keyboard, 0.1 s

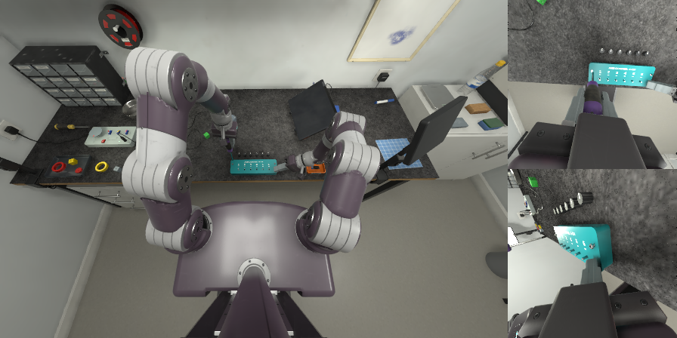R 119 809 393, -81 59 -1, 59 81 2, 0. L -113 625 431, 0 100 1, 99 0 -11, 30. Base. Head 0 64. Camera 856, 0 90 44, 100 0 0

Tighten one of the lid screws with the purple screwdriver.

L> q11 x29
